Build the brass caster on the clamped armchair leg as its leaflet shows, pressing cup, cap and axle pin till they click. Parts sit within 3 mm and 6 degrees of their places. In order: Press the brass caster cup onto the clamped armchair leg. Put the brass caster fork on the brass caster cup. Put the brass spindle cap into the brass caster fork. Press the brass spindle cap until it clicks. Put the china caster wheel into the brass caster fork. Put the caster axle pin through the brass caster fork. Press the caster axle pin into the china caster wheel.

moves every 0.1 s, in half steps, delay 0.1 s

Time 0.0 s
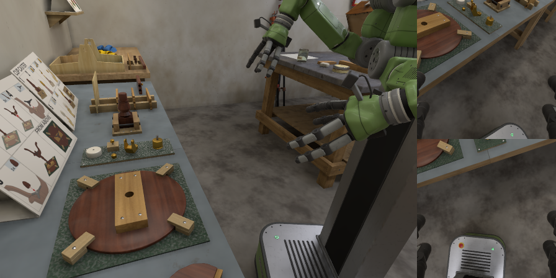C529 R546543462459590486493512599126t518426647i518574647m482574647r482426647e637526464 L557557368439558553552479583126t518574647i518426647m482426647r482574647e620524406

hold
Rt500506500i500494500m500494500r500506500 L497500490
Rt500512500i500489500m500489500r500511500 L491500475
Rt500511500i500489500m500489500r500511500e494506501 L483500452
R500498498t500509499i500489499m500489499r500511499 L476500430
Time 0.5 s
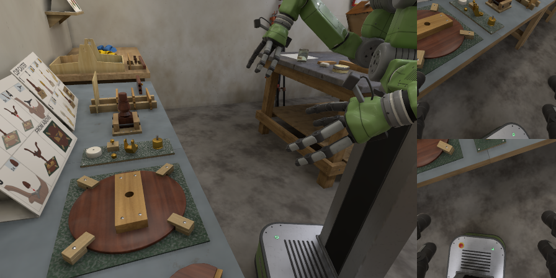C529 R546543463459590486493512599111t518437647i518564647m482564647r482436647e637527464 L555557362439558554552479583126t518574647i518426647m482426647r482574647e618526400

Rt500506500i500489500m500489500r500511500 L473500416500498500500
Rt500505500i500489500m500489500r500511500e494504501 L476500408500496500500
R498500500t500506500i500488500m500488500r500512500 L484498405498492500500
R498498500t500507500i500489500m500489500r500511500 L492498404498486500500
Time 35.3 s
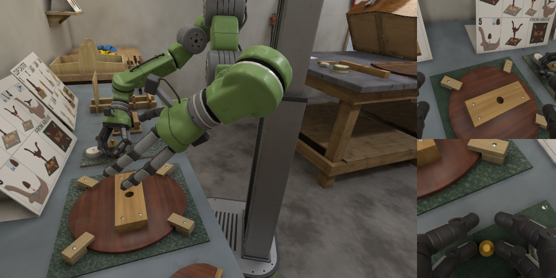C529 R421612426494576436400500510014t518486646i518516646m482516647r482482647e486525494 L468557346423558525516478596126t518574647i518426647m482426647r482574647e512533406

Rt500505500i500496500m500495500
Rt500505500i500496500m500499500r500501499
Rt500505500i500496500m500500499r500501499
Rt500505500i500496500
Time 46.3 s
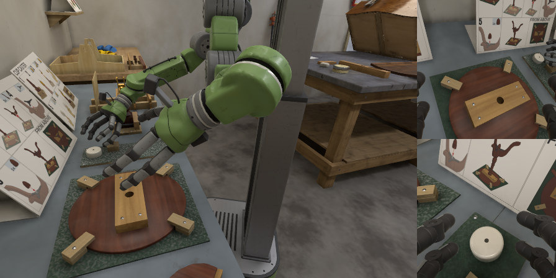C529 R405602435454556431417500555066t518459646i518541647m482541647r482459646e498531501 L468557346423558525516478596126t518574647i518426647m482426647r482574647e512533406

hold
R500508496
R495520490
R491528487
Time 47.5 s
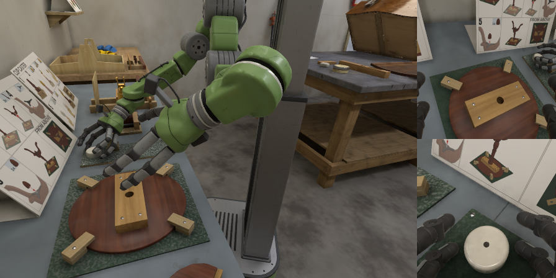C529 R402611431454556431417500555066t518459646i518541647m482541647r482459646e489531497 L468557346423558525516479596126t518574647i518426647m482426647r482574647e512533406

Rt500508500i500492500m500492500r500508500
Rt500512500i500488500m500488500r500512500
Rt500512500i500488500m500488500r500512500
Rt500502500i500496500m500497500r500503500
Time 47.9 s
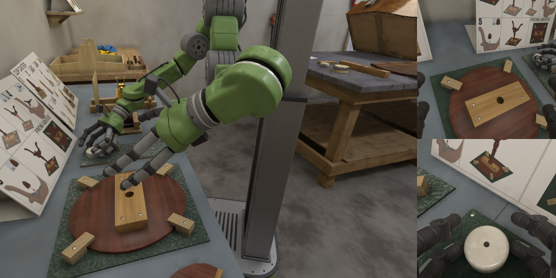C529 R402611431454556431417500555048t518468647i518532647m482532647r482467647e489531497 L468557346423558525516478596126t518574647i518426647m482426647r482574647e512533406

Rt500506498i500490497m500489497r500511497
Rt500511496i500482494m500479494r500520494
Rt500517495i500476491m500473491r500527491
Ri500483494r500526492
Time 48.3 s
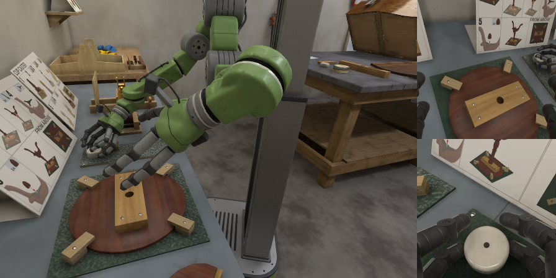C529 R402611431454556431417500555023t518479644i518518643m482530646r482470646e489531497 L468557346423558525516478596126t518574647i518426647m482426647r482574647e512533406

Rt500505498i500492497
Rt500489505i500518507m500495500r500505501
Ri500519508m500494501r500506501
Rm500493500r500508500
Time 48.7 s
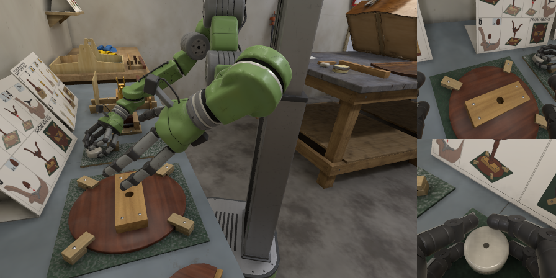C529 R402611431454556431417500555025t518478646i518519645m482531647r482469647e489531497 L468557346423558525516478596126t518574647i518426647m482426647r482574647e512533406

Rm500491500r500510500
Rm500490499r500511499
R502496502m500489498r500512498
R502482502m500488498r500513498
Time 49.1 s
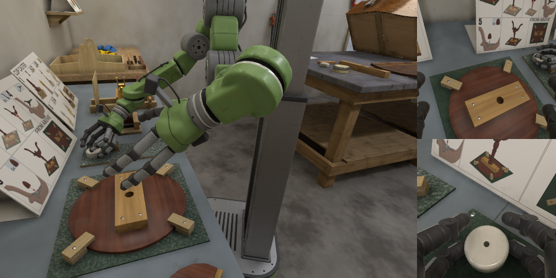C529 R402611431454556431417500555033t518475647i518524647m482531648r482469648e489531497 L468557346423558525516478596126t518574647i518426647m482426647r482574647e512533406

R500462504m500487497r500514497
R502438520505494508500m500486497r500515497
R504420538512486515500m500485496r500516496
R502412554519476526500m500484496
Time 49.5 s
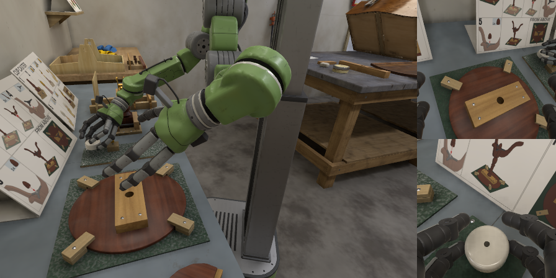C529 R402601434454556431415495552034t518475647i518525647m482531648r482470648e494530499 L468557346423558526516478596126t518574647i518426647m482426647r482574647e512533405

R501416566524468536500m500483495r500517495
R502422570529460543500m500482495r500518495
R500424570533456547500m500481494r500519494
R499428568535454549500m500480494r500520494
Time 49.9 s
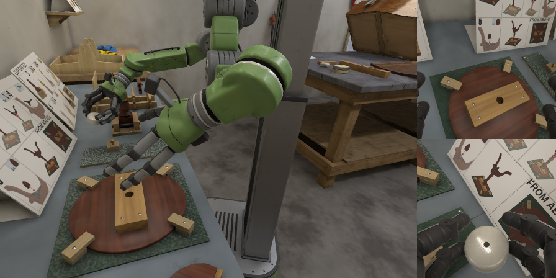C529 R403583448456558431411463526034t518475647i518525647m482530648r482470648e503529506 L468557346423558526516478596126t518574647i518426647m482426647r482574647e512533405

R501434566535452549500m500480494r500521494
R503438566533452549500m500479494r500522493
R507442566534452551500m500478494r500523493
R511444567534450551500m500477493r500524492
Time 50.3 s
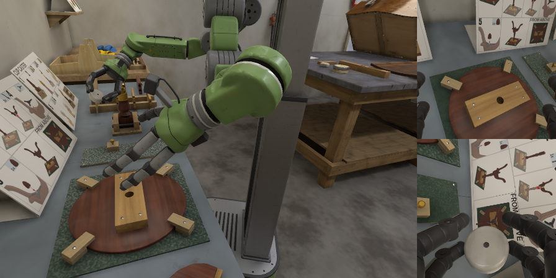C529 R403568464458560432434428477034t518475647i518525647m482530647r482470647e506528511 L468557346423558526516478596126t518574647i518426647m482426647r482574647e512533405

R515446569533450549500r500525492
R520446572531450549500m500476493
R528452575531450549500m500475492r500526491
R541460580531450547500m500474492r500527491
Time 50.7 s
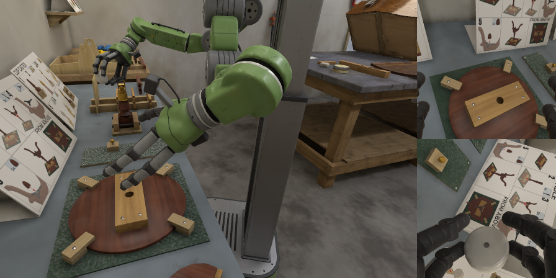C529 R407558478461562432472422445034t518475647i518525647m482530647r482470647e507527513 L468557346423558526516478596126t518574647i518426647m482426647r482574647e512533405

R549468585529452545500m500473492r500528491
R545488586524460538500m500473491r500528490
R533504583519468528500m500472491r500529490
R512520559510480517500m500471490r500530489
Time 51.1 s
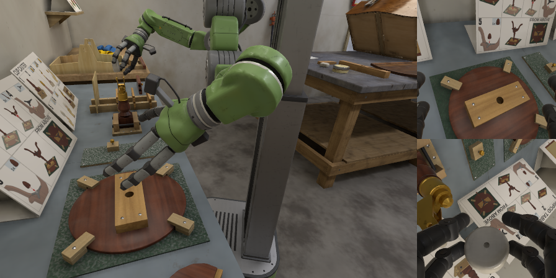C529 R416553496463564433515433428034t518475647i518525647m482530647r482470647e512527516 L468557346423558526516478596126t518574647i518426647m482426647r482574647e512533405

R493526533505490508500m500470490r500531489
R491518513502496504500m500470489
Rm500469489r500532488
Rm500468489r500533488
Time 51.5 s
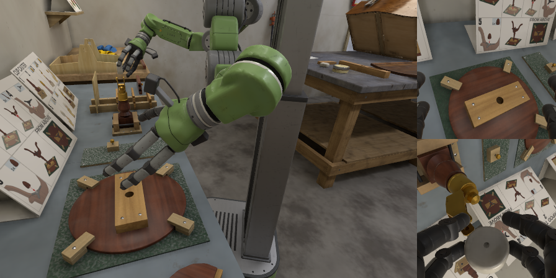C529 R416558503464564432524436427034t518475647i518525647m482530647r482470647e510528518 L468557346423558525516479596126t518574647i518426647m482426647r482574647e512533405

Rm500467488r500534487
hold
R502498502m500466487r500535486
Rm500465487r500536486
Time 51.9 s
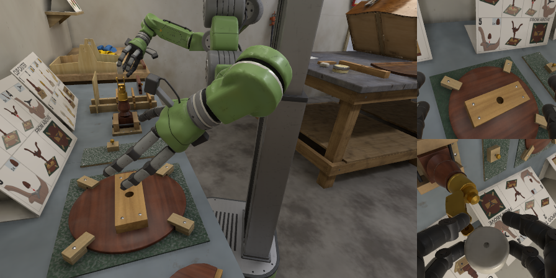C529 R416558503464564433524437427034t518475647i518525647m482530647r482470647e510528518 L468557346423558525516479596126t518574647i518426647m482426647r482574647e512533405

R500502502500498500500m500465486
R500508502m500464486r500537485
R500512502500498500500m500463485r500538485
R500514502r500538484
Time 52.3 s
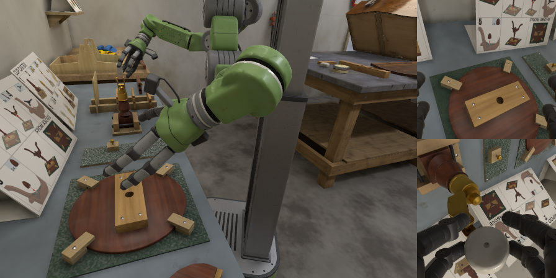C529 R416559503465564432525437427034t518475647i518525647m482530647r482470647e509528518 L468557346423558525516479596126t518574647i518426647m482426647r482574647e512533405

R502514502m500462485r500539484
R502518502m500462484r500540483
R502522502m500461484
R502526500m500460483
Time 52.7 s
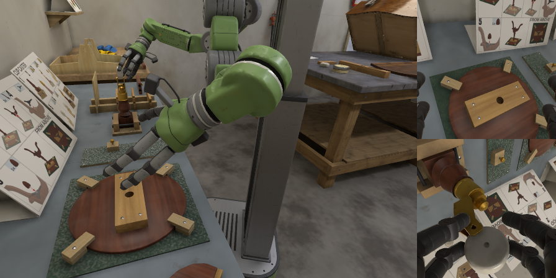C529 R415564503465564432525437427034t518475647i518525647m482530647r482470647e509529518 L468557346423558525516479596126t518574647i518426647m482426647r482574647e512533405

R502528500
R502524502
R504516502
R504506502
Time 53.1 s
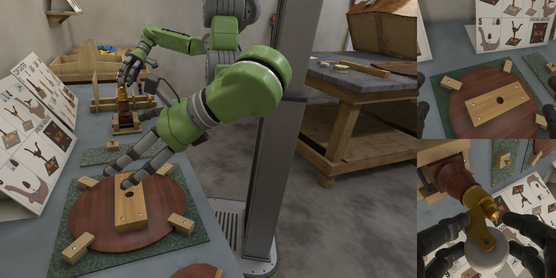C529 R415569503465564432525436427034t518475647i518525647m482529647r482470647e509530518 L468557346423558525516479596126t518574647i518426647m482426647r482574647e512533405

hold
hold
R502500500t500494500i500506500m500465485r500535485
Rt500488500i500512500m500471488r500529488
Rt500484500i500517500m500477491r500523491
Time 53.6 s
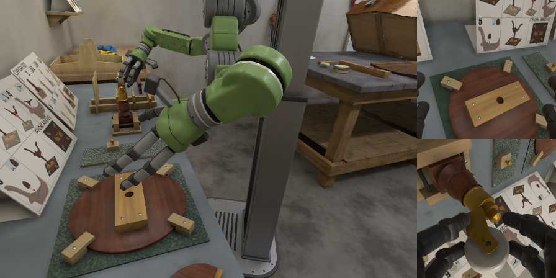C529 R416569503465564432525437427036t518474647i518526647m482530647r482471647e509531518 L468557346423558525516479596126t518574647i518426647m482426647r482574647e512533405

Rt500486500i500515500m500481492r500518492
R502498502m500483494r500516494
Rm500485494r500513495
Rm500488496r500511497
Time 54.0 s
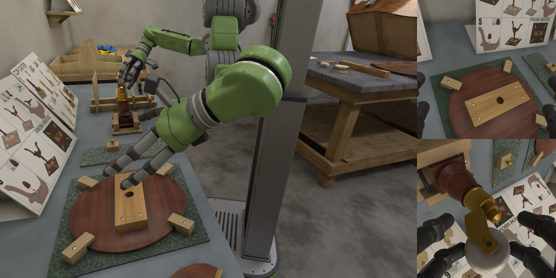C529 R415569503465564432525437427071t518456647i518543647m482531645r482470645e509531518 L468557346423558525516479596126t518574647i518426647m482426647r482574647e512533405

Rm500490497r500508498
Rm500493498r500506499
Rm500495499r500504500
Rm500497500r500501500
Rm500499500r500499500
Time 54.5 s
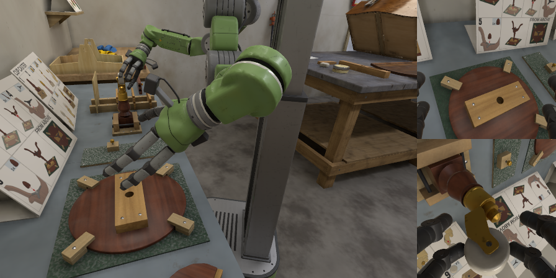C529 R415569503465564432525437427072t518456647i518544647m482531645r482469645e509531518 L468557346423558525516479596126t518574647i518426647m482426647r482574647e512533405

Rm500502501r500497501
Rt500503500i500497500
Rt500498500i500502500m500508501r500491501
Rm500511501r500489501
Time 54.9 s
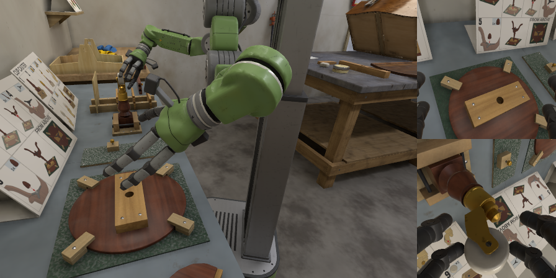C529 R416569503465564432525437427072t518456647i518544647m482533646r482466646e509531518 L468557346423558525516479596126t518574647i518426647m482426647r482574647e512533405

Rm500511501r500489501
Rm500508500r500493500
hold
hold
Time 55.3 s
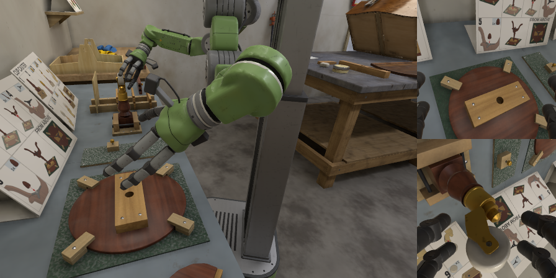C529 R416569503465564432525437427075t518454647i518545647m482544647r482455647e509531518 L468557346423558525516479596126t518574647i518426647m482426647r482574647e512533405

hold
R507484511t500503500i500497500m500496500r500503500
R513466525500500498500t500509500i500492500m500491500r500509500
R516440533502504496500t500512500i500488500m500488500r500512500
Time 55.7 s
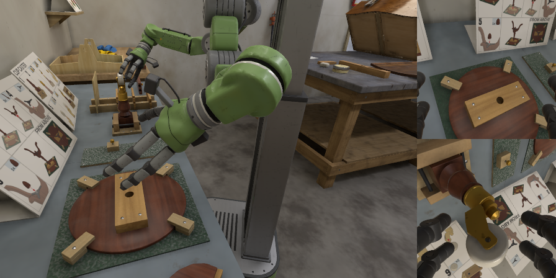C529 R416567505465564432525437427073t518456647i518545647m482544646r482455647e510530518 L468557346423558525516479596126t518574647i518426647m482426647r482574647e512533405

R511420531501512492500t500512500i500488500m500488500r500512500
R485414496504516485500t500512500i500488500m500488500r500512500
R455422453506522481500t500513500i500488500m500488500r500512500
R443446420502538480500t500502500i500498500m500498500r500502500
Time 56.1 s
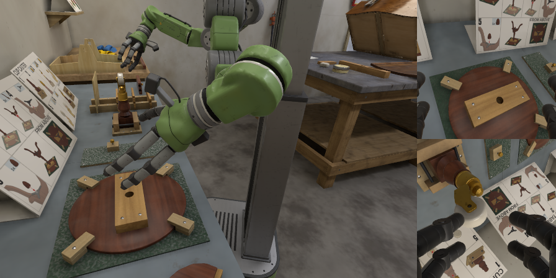C529 R415550507464569438512437423044t518471647i518531647m482530647r482469647e508526519 L468557346423558525516479596126t518574647i518426647m482426647r482574647e512533405

R448472405496554480500t500507498i500490498m500491498r500510498
R472504404486570481500t500503500i500497500m500498500r500503500
R495526412478584482500i500495500m500496500r500505500
R514540426472588485500t500503499i500494499m500495499r500506499
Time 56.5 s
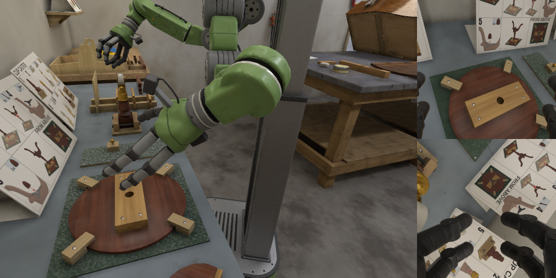C529 R405549485448573456461434436029t518478647i518523647m482524646r482477646e511525512 L468557346423558525516478596126t518574647i518426647m482426647r482574647e512533405

R524546439469588489500t500511496i500483494m500483495r500517495
R529550449463586492500t501500500i500499500m500499500r500501500
R529552453457584493500i500504502
R531558454449580495500t500494502i500509503m500508503r500492503
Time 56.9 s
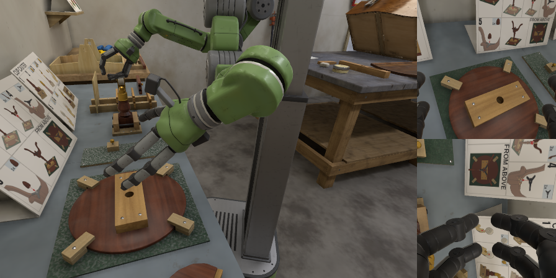C529 R410559473431569477430429493020t519481646i518517646m482518645r482483645e525528511 L468557346423558525516479596126t518574647i518426647m482426647r482574647e512533405

R535564454441572496500
R537568450429560496500
R538574446421546494500r500499500
R538586442416526487500
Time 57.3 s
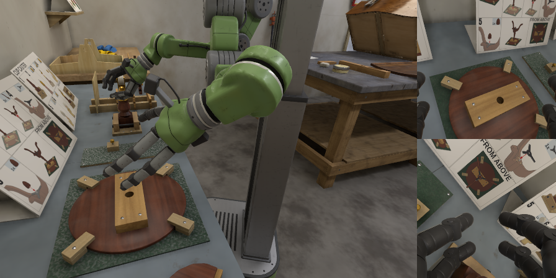C529 R417573461424561478439446558027t518479646i518522647m482521647r482479647e531532514 L468557346423558525516478596126t518574647i518426647m482426647r482574647e512533405

R532592442415508481500
R514592446425502480500
R499586456442500482500
R487564469464500488500
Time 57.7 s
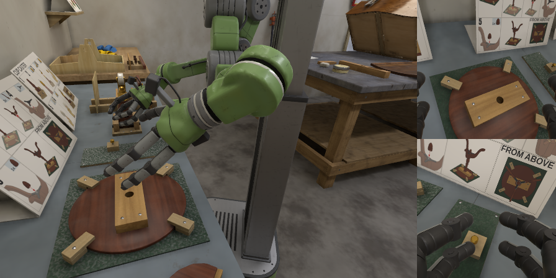C529 R421591449430553452438488577027t518479646i518522647m482521647r482479647e531535514 L468557346423558525516479596126t518574647i518426647m482426647r482574647e512533405

R482542482483500494500
R489520493
hold
hold
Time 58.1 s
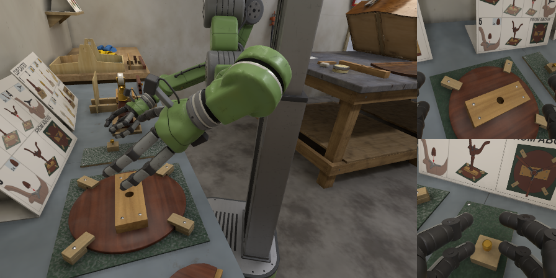C529 R418599445432550446438500578027t518479646i518522647m482521647r482479647e525538511 L468557346423558525516478596126t518574647i518426647m482426647r482574647e512533405

hold
R496510496
R489524491500502500500
R485528490
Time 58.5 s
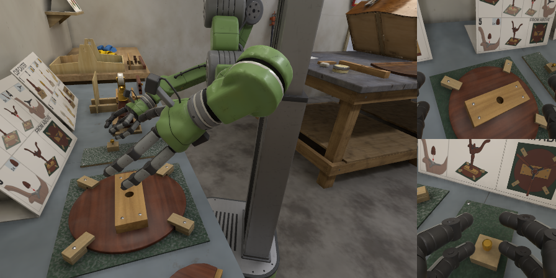C529 R417601444432550446438500578027t518479646i518522647m482521647r482479647e522539509 L468557346423558525516479596126t518574647i518426647m482426647r482574647e512533405

R487526491
R493516495
hold
hold
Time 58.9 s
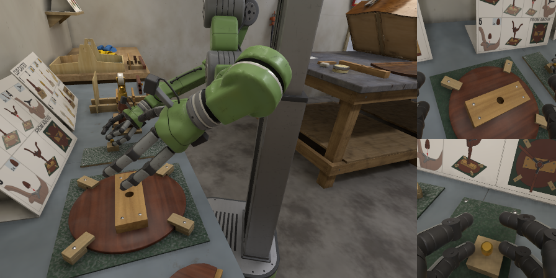C529 R415605443432550446438500579027t518479646i518522647m482521647r482479647e519540508 L468557346423558525516478596126t518574647i518426647m482426647r482574647e512533405

hold
Rt500502500i500497500m500497500r500503500
Rt500504500i500495500m500495500r500505500
Rt500504500r500505500
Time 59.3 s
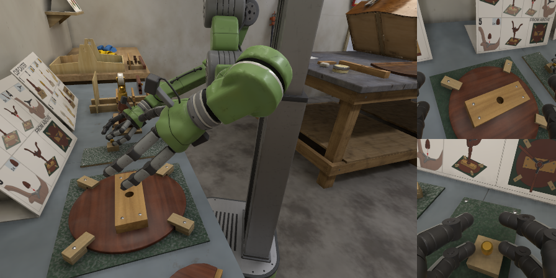C529 R415605443432550446438500579023t518481646i518520647m482519647r482481647e519540508 L468557346423558525516478596126t518574647i518426647m482426647r482574647e512533405

Rt500504500i500495500m500495500r500505500
Rt500504500i500495500m500495500r500505500
Rt500504500i500495500m500495500r500505500
Rt500504500i500495500m500495500r500505500
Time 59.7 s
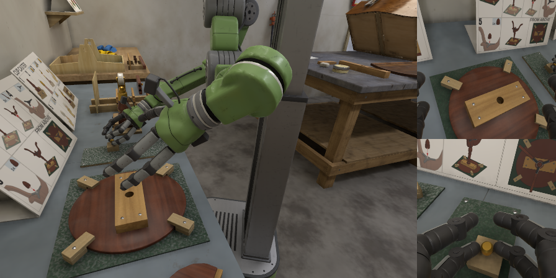C529 R415605443432550446438500579014t518485646i518515647m482514647r482486647e519540508 L468557346423558525516478596126t518574647i518426647m482426647r482574647e512533405

Rt500504500i500495500m500499500r500501500
Rt500504500i500495500m500500499
Rt500504500i500495500m500500499r500500499
Rt500504500i500495500
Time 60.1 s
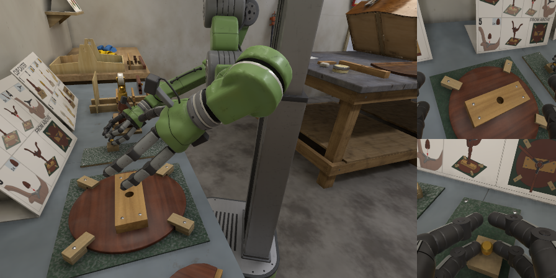C529 R415605443432550446438500579002t518491646i518508647m482514647r482486647e519540508 L468557346423558525516478596126t518574647i518426647m482426647r482574647e512533405

Rt500504501i500496500
Rt500501500i500499499r500502499
Rt500503498i500493496m500493497r500508497
Rt500508495i500485492m500485494r500516494
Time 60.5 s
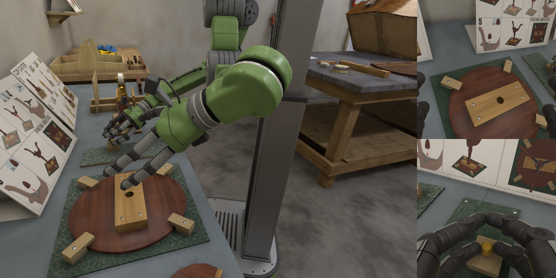C529 R415605443432550446438500579000t518493647i518507647m482514647r482486647e519540508 L468557346423558525516478596126t518574647i518426647m482426647r482574647e512533405

Rt500514492i500478488m500477489r500523489
Rt500508496i500487494m500486495r500513495
Rt500501500i500497499m500496499r500504499
Rt500500499i500498499
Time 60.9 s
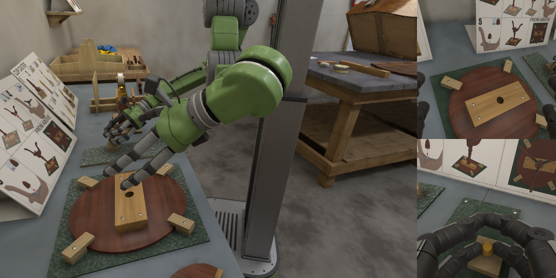C529 R415605443432550446438500579000t518493646i518504646m482513646r482488646e519540508 L468557346423558525516478596126t518574647i518426647m482426647r482574647e512533405

hold
R502496502
R502480502
R500458502502498500500
R497430506506492503500
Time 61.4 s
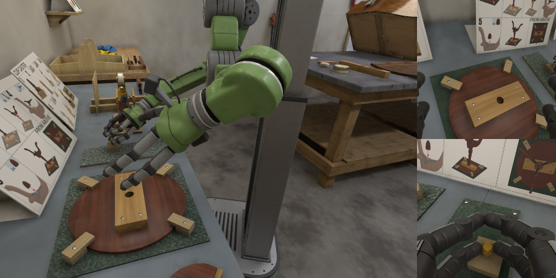C529 R415603443432550446438500579000t518492646i518505646m482514647r482488646e520539508 L468557346423558526516478596126t518574647i518426647m482426647r482574647e512533405

R489408511513486509500
R476398521524474518500
R465400532533462525500
R461408546538454532500
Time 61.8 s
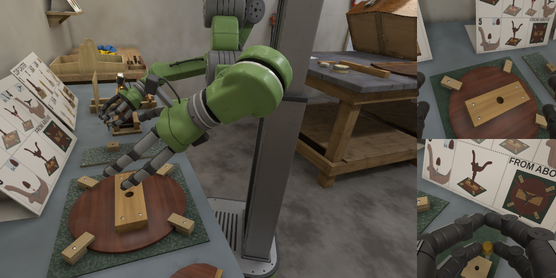C529 R412585445435551444430487570000t518492646i518505646m482514647r482488646e522536510 L468557346423558526516478596126t518574647i518426647m482426647r482574647e512533405

R464420560542448536500
R490440572542446538500
R517458581541444542500
R537474585539442544500
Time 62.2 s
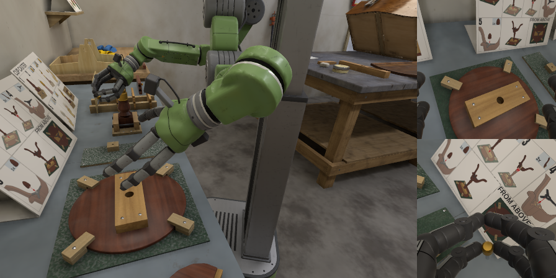C529 R406568457443554437419451532000t518492646i518505646m482514647r482488646e518535510 L468557346423558526516478596126t518574647i518426647m482426647r482574647e512533405

R547486581537442544500
R554494577535442545500i500497499
R556498574533442545500
R558500576529442547500
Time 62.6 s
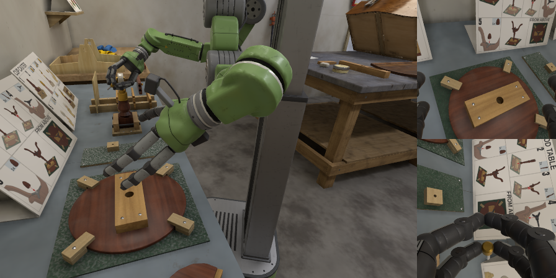C529 R418564477455555430442422476000t518492646i518505646m482514647r482488646e523535512 L468557346423558526516479596126t518574647i518426647m482426647r482574647e512533405

R561502580527442549500t500503499
R564504586525444548500
R560504590523446546500
R540510590518452540500
